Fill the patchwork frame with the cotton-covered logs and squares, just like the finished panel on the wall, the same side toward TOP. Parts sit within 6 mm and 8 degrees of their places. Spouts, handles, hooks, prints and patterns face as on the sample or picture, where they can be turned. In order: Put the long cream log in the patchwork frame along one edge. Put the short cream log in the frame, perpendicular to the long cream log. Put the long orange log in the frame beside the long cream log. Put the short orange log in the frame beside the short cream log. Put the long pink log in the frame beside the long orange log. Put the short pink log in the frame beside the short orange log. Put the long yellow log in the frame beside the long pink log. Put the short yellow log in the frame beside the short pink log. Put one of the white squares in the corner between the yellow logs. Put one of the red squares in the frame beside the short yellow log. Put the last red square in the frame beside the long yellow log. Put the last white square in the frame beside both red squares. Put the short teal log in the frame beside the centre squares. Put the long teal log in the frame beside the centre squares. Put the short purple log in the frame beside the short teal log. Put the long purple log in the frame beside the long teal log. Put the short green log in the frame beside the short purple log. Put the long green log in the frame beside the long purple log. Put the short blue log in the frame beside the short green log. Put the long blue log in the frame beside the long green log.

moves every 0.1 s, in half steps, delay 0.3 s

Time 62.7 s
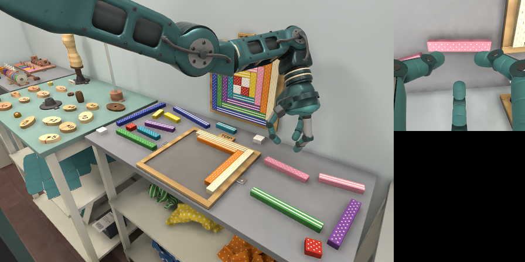C531 R559593385500600500474500597043t500470653i526515652m474515653e496529371

R500542500e500540500
R500540500e500540500
R500536500e500540500
R500528500e500542500
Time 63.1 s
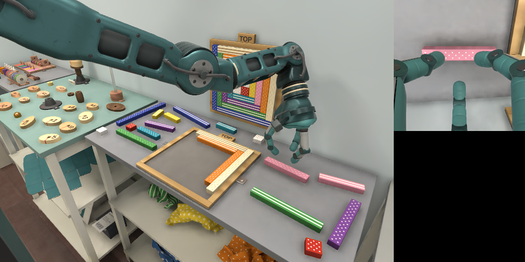C531 R559602385500600500474500597043t500470653i526515652m474515653e496538371

R500516500e500530500
hold
hold
hold
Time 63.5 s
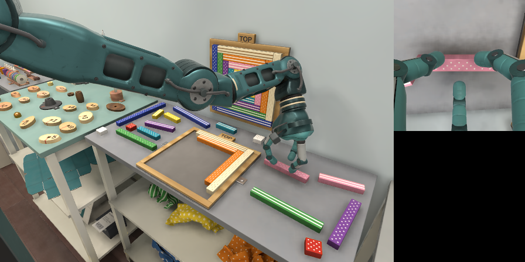C531 R559609385500600500474500597043t500470653i526515652m474515653e496547371

hold
hold
R500504500
R498510499
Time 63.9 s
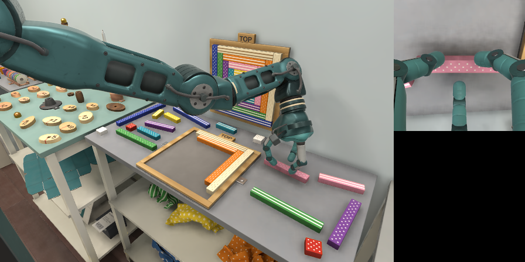C531 R559610385500600500474500597043t500470653i526515652m474515653e496548371

R500518500
R500524500t500504500i498499500m503498500
R500520500t500506500i493496500m508496500
R500514500t500506500i491495500m505497500
Rt500506500i496498500m505497500
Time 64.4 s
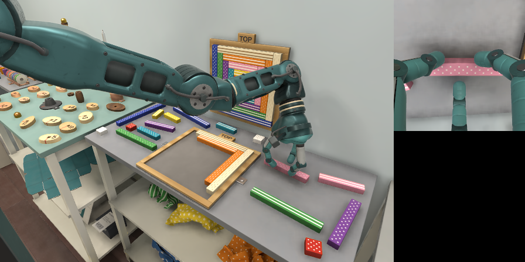C531 R559612385500600500474500597043t500470653i526515652m474515653e496548371

Rt500505500i496497500m501500500
Rt500504498i496498498m505497498
Rt500506497i491495496m510494496
R500498500t500508496i488494494m513492494
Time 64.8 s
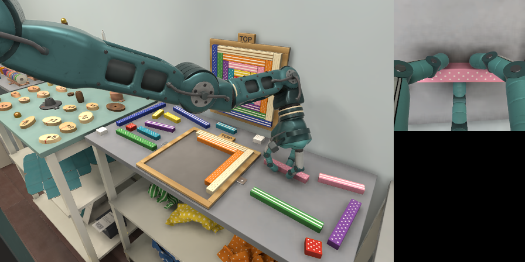C531 R559615385500600500474500597032t500476653i521512653m479512653e496547371

R500490500
R499472502499498502500t500508497m513493494
R494458500499496502500t500505498i493497498m510495496
R486458504500486500500i493497498
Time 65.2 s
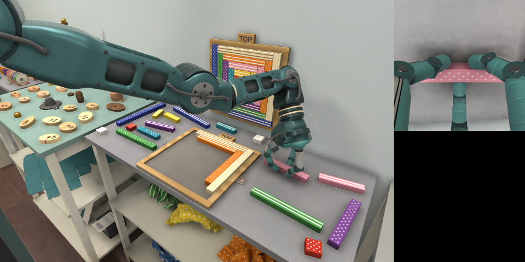C531 R559615385500600500474500597028t500478652i519511652m480512653e496548371

R472468505500474500500i493497497m511494495
R458482508500460500500t500506498i491496496m512493495
R448494510500450500500t500507497i490495495m513493494
R444500512500444500500t500508497i489495496m514493494
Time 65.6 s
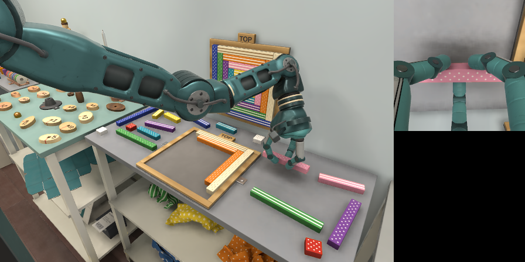C531 R557607386500600500467500594028t500478652i519511652m480512653e494551371

R444500512500444500500i490495496
R443500511500444500500t500506498i493496497m512493495
R443498511500444500500t500503499i496498498m512493495
R444500512500442500500t500501500i498499499m511494496
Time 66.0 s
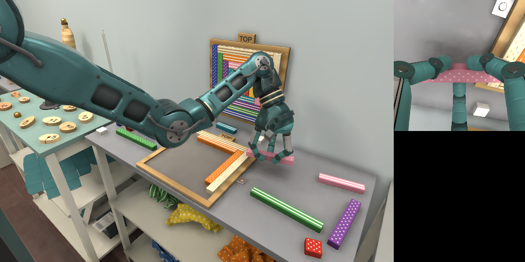C531 R545605388500600500435500576024t500481651i515509651m479512653e482567368

R444500512500444500500m511494495
R444500512500444503500
R444500512500444503500t500501499
R444500512500444500500
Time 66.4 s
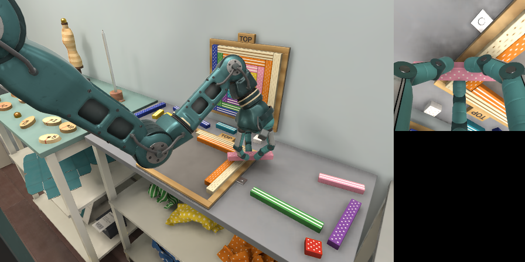C531 R533605390501600500410501543022t500483651i514508650m478513654e471577364

R443502511500444500500
R445504511500446500500
R448506510502448501500
R460512510502460501500
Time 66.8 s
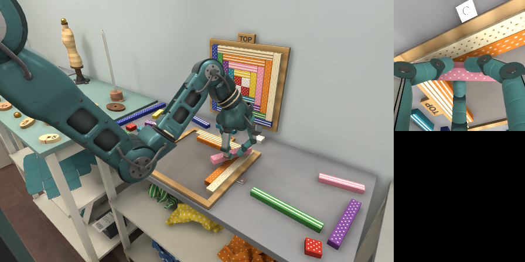C531 R521605393501600500400501502022t500483651i514508650m478513653e461584360

R473516506502472501500
R486514504499486502500
R494510500499496502500
hold
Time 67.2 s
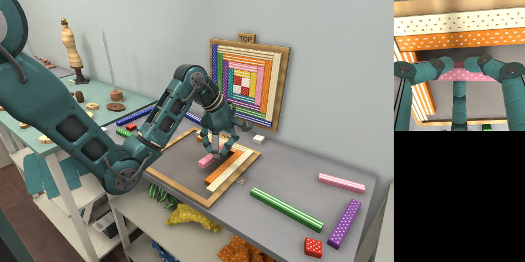C531 R511607395501600500405501469022t500483650i514508650m478513653e454588355

hold
hold
hold
R498502499501498498500
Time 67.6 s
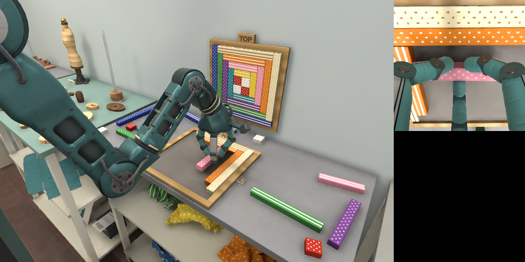C531 R510609395500600500406500465022t500483650i514508650m478513653e452589354

R497506497
R497512497500498500500
R498516499
R500518500
R502514501t500498501i501501500m508496497
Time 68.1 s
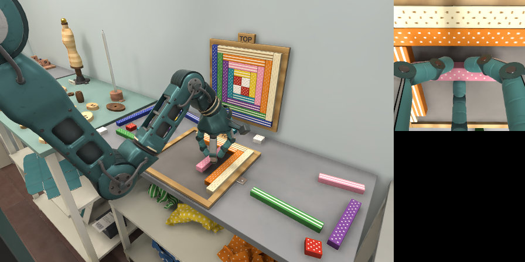C531 R510610395500600500407501464022t500483650i514508650m478513653e451589353

Rt500493501i507504501m502499498
Rt500489502i510506502m498501499
R500502500498500499500t500489502i511506503m497502499
R500496500491500489500t500492502i510506503
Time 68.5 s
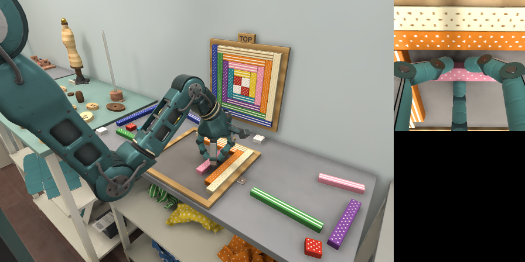C531 R510612395500600500407500464023t500482651i515508650m478513653e450589352

R499488502483502480500t500497500i504502501
R496486505483502477500
R497488503486500482500
R503494500491500489500t500501500
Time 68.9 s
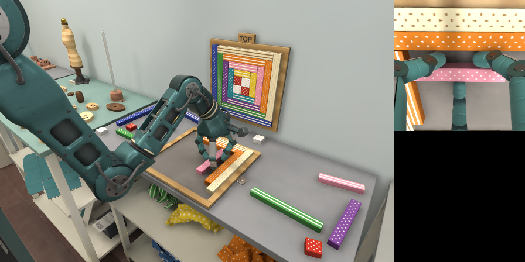C531 R510612395505600496407503464042t500471653i526515653m475514652e449590353

R511498494
R520500486
R528500480
R523500483i499500500
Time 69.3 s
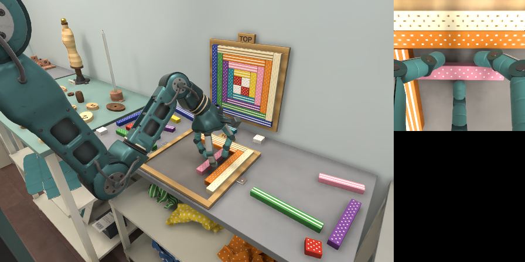C531 R510610395517598487407511464042t500471652i526515653m475515652e446590354

R515500489
hold
hold
Rm501499500
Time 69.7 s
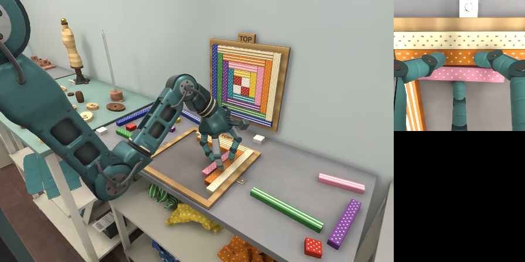C531 R515610391516598487407511464042t500471652i526515653m474515652e448590353

hold
Rm502499500
R497500503
R492500506
R492498506m502499500
R493496505m501500500
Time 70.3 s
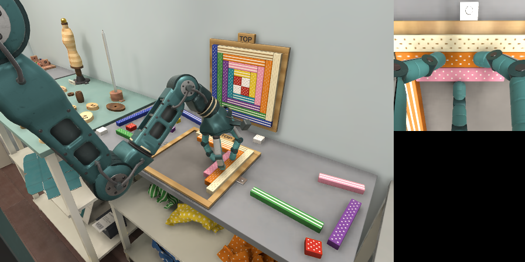C531 R515610391516598487407511464042t500471652i525515653m474515653e448590353

R499488502m499500500
R507480498502502501500
R531478492503506503500
R557480486503510503500t500498500i501501500m498501500
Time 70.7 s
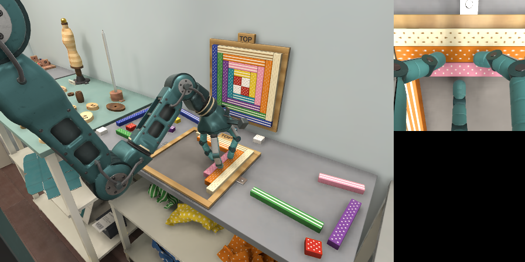C531 R514609392516598487407511464040t500471652i525515653m476514652e448590354

R587482480506514502500
R609482473507518504500
R618482468509518505500
R621480468509516505500
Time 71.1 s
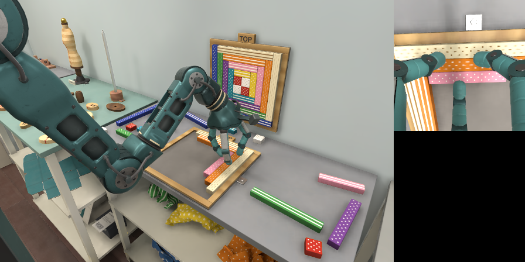C531 R522605390514598488405510469042t500471652i526515653m474515652e454588356

R621480468509514505500
R621480471508512507500
R621482471506510505500
R619482471506510505500
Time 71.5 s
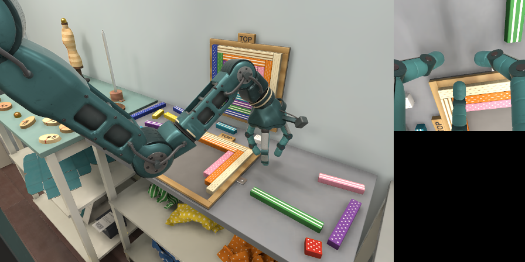C531 R548601384508599493402507482044t500469652i526515653m474515652e472579358

R606484473507510504500
R591486479506510502500
R574490483504510501500
R557490486503508500500
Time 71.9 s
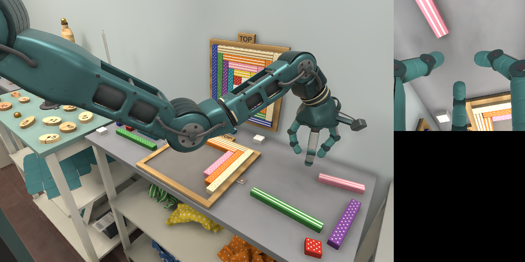C531 R573597378502600497400502490044t500469652i526515653m474515652e492562358

R539494492503504500500
R520496496500502500500
hold
hold
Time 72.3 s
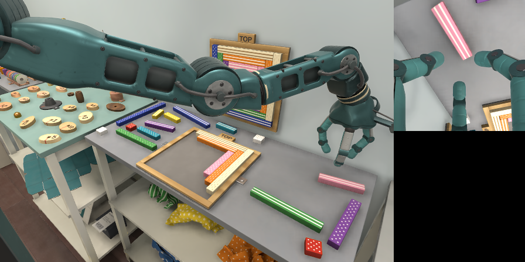C531 R587595374500600500400500497044t500469652i526515653m474515652e505541356

hold
hold
hold
R500504500
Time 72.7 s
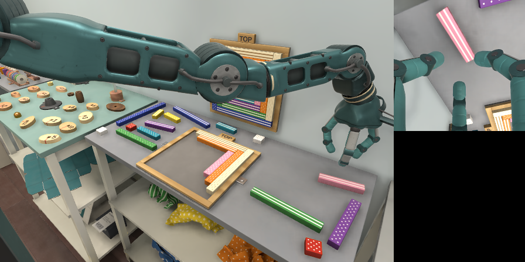C531 R589595374500600500400500497044t500469652i526515653m474515652e508535356

R500514500e500516500
R500530500e500534500
R499546502e500546500
R502550501e500544500
R502550501e500544500
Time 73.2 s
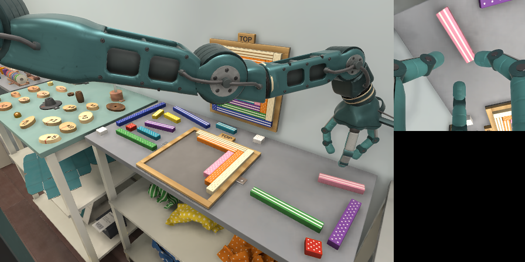C531 R589596374500600500400500497044t500469652i526515653m474515652e508536356

R500540500e500546500
R500526500e498538499
Re498516499
hold
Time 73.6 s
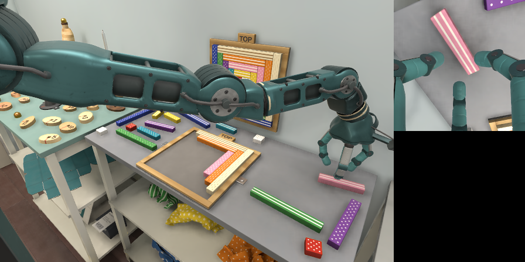C531 R589607374500600500400500497044t500469652i526515653m474515652e508546357

hold
hold
R500502500
R500504500
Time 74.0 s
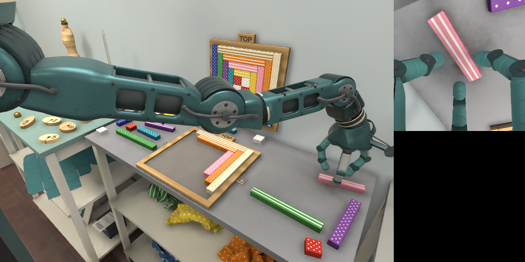C531 R589610374500600500400500497044t500469652i526515653m474515652e508550357

R500504500
R500510500
R499518502
R499522502501500498500t500504500i496498500m503498500
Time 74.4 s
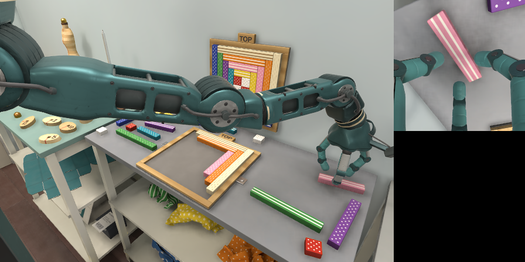C531 R589610374500600500400500497044t500469652i526515653m474515652e508550357

R499520502t500509500i495497500m508495500
R501512498t500510500m509495500
Rt500505500i495497500m505497500
Rt500504500i495497500m504498500
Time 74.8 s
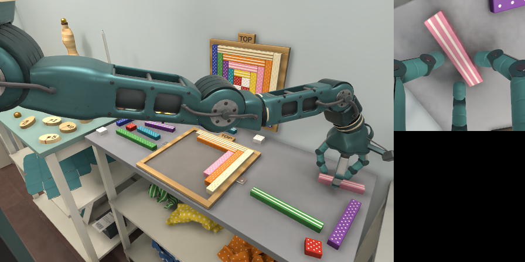C531 R589614374500600500400500497043t500470652i526515653m474515652e507551357

Rt500503499i495497498m504498498
Rt500506497i492495496m508495496
Rt500506497i491495495m509495495
Ri492495496m507496496
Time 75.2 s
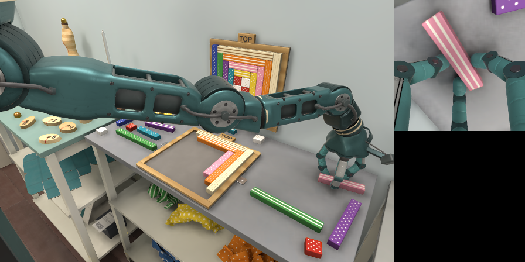C531 R589615374500600500400500497030t500478653i521512654m480511653e508550356

Rm506496497
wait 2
R500492500e502486501
R500478500e502472501
R500462500e502460501
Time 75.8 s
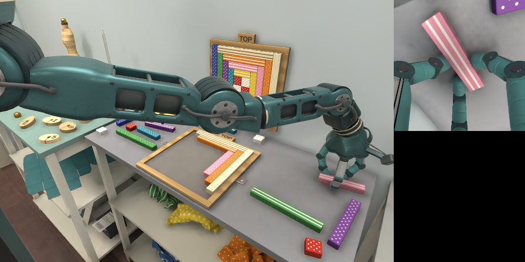C531 R589615374500600500400500497027t500479652i521512652m482510652e508551356

R499452502e500456500
R499444502e500456500
R500444500e500458500
R498450499e500460500
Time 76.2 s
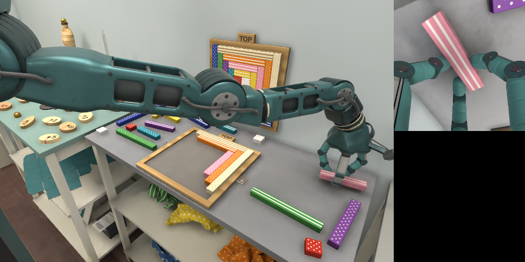C531 R589611374500600500400500497027t500479652i521512652m482510652e508546356

R500454500e500456500
R500456500e500454500
R500458500e500454500
R500456500e500456500
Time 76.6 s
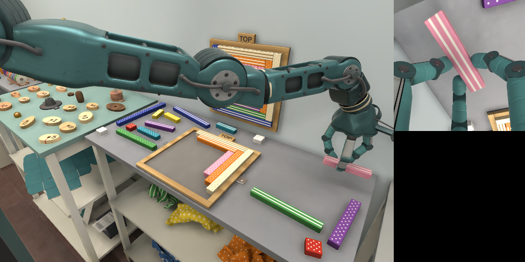C531 R589599374500600500400500497024t500482651i522513653m485509650e507536356

R500456500e500458500
R500456500e500458500
R498460499e500456500
R500468500e502450501
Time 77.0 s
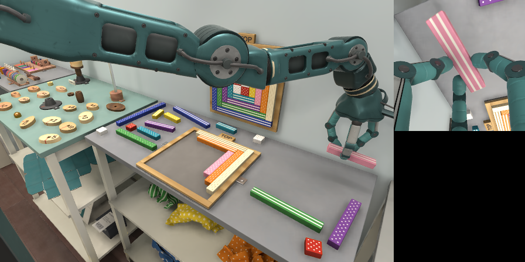C531 R589590374500600500400500497024t500482651i522513653m485509650e507527356

R500480500e502462501
hold
hold
R500500500
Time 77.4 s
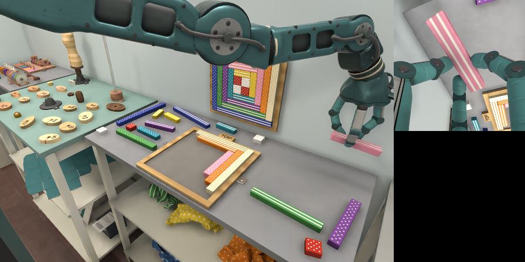C531 R589581374500600500400500497024t500482651i522513653m485509650e508517356

hold
hold
R493500505
R484504510
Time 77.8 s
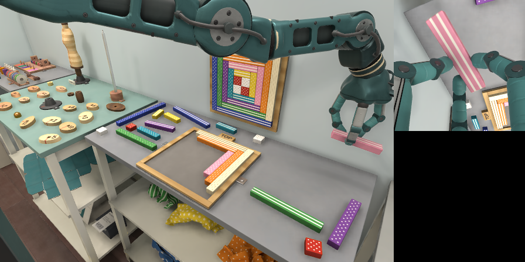C531 R589580374500600500400500497024t500482651i522513653m485509650e508515356

R463512518500502500500
R445516523500504500500
R423520533499506502500
R405524544499506502500t500503499i489494496m505497498
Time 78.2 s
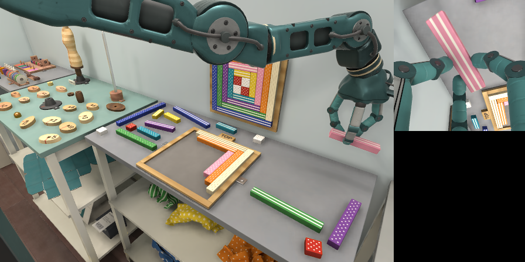C531 R587581375500600500400500497024t500482651i522513653m485509650e506520357

R394530551500506500500t500504498i488493495m506496497
R390532552500508500500
R390530552499508502500t500504498
R391530551500508503500
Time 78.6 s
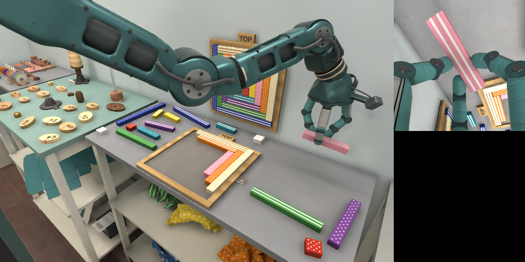C531 R572585382500600500400500501024t500482651i522513653m485509650e493540359

R391532551502506501500
R390532552500506500500
R390530552499508502500
R390530552499508502500
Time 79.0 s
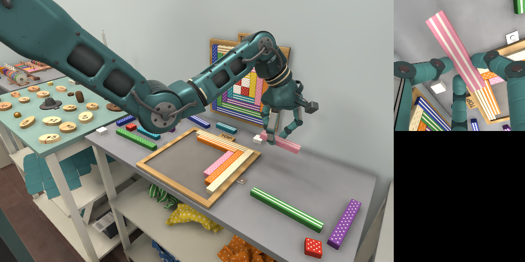C531 R548592393500600500400500507023t500483650i522513653m486508650e476555362

R393534552500506503500
R397536548500506503500t500502499i489494495m504498498
R413534541500506500500i490494496m503498499
R438532528500504500500t500501500i491495496
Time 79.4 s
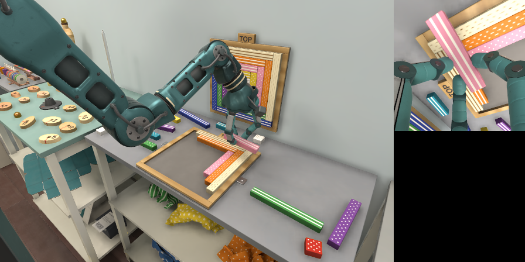C531 R524599404501600500401501512023t500483650i522513653m486508650e460563364

R464526516
R486516507
hold
R500502500
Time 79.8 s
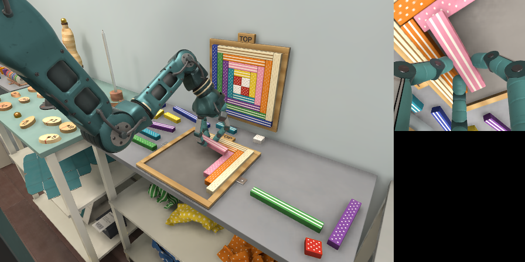C531 R505606412501600500401501516024t500482651i522513653m485509650e450566364

hold
hold
hold
R499498502494502492500
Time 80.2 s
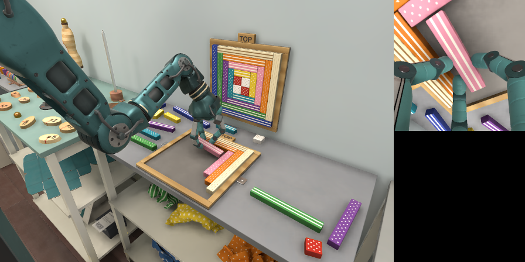C531 R504608413500600500401500516024t500482651i522513653m485509651e449567364

R497500503486502482500
R496508505483502480500
R496516505485502484500
R499522502491502489500
R500524500
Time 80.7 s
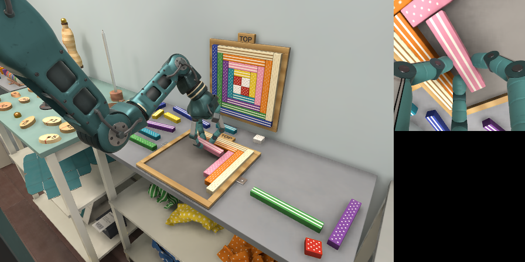C531 R504608413506600495402507517024t500482651i522513653m485509651e448567365

R501516498t500499500i494496498m500500499
R500506500t500493501i499499499m494503501
R500502500t500490502i502501500m490506502
R500500500504500501500t500490501i503502499m490506502
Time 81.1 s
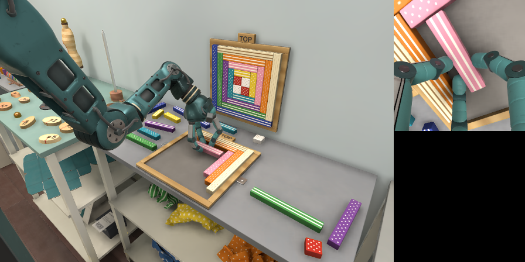C531 R503612413515598488403517517024t500482651i522513653m485509651e446566366

R501494498520498502500t500492501i503502500m490506502
R504488495534496501500t500497500i502501500m491505502
R510484485537496500500m493504501
R516486479531496501500t500501500m499500500
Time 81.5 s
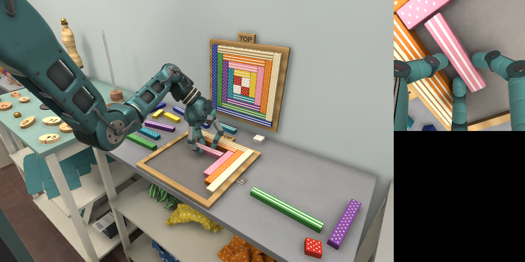C531 R503613413514598489403516517034t500473652i524514652m480511651e446567365

R513492485517498502500m502499500
R510498495m503498500
R515500510
R521500521500500500500
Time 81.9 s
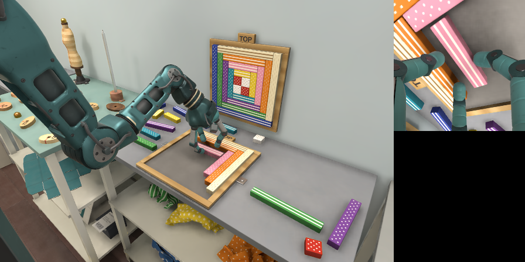C531 R505610412513598513402511517044t500470653i525515652m472516653e443571355

R521500524
R520500520
R512500511
Ri499500500
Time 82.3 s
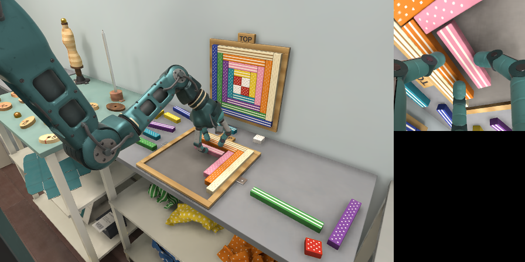C531 R508610413513598516402510517042t500471652i525515652m475515653e445570356

R502500501
hold
Ri497498500
hold
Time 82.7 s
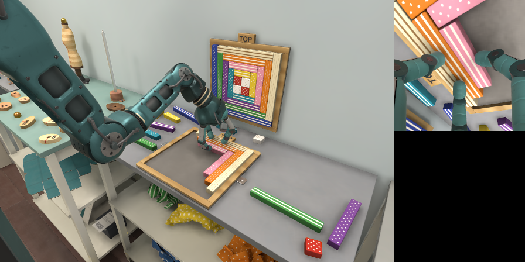C531 R511610416513598516402510518043t500471653i527515653m475515653e447569359

R500500500i496498499
R497500497
R494502492i496498499
R494500492
R494494495i499499500
R496486499500498500500i501501500
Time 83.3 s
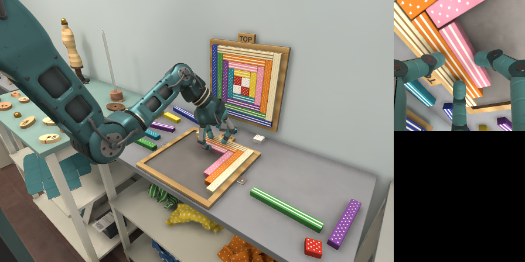C531 R511610415513598516402510518042t500471653i525515653m475515653e447569358

R492482506500496500500
R482484527496488499500
R466490550493476499500t500499500i502501500m499500500
R450494575490464499500
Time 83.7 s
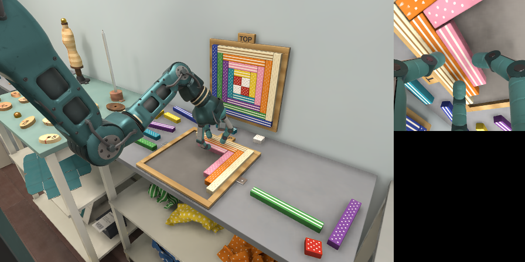C531 R509608415513598516402510517040t500471653i524514652m475515653e446569357

R435498592489456501500
R429500602487452502500
R427500604487450502500
R427500604489450504500
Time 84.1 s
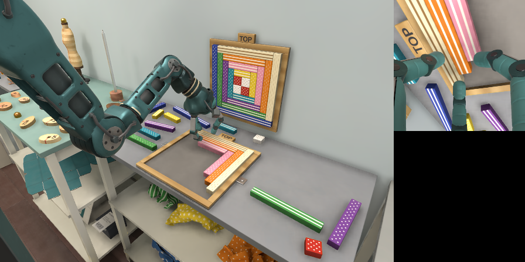C531 R501606427510599513401511496043t500470653i526515652m474515653e445568362

R427500604490450505500
R428502600490450505500
R434504594493454505500
R448512574496464505500
